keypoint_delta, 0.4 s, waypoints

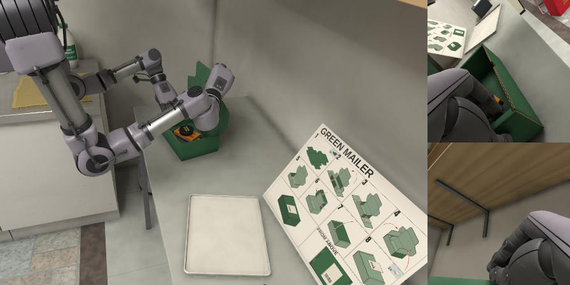R 33 420 988, -2 26 96, 43 -87 24, 0, tips 15 45 123, 21 51 126, 5 47 124, -12 42 58, -28 40 53. L -149 661 1074, 14 99 5, -49 2 87, 10, tips 15 -33 124, 21 -57 126, 5 -58 125, -11 -40 66, -27 -38 60. Base. Camera 722, 4 59 81, 100 -7 0

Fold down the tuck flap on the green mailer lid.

R493501496500501500500501500t506533480i498478489m500483489r500500499l500500498 L500500500504500492494500509t501485495i499511496m500507496r500500500l500500499 B500500500
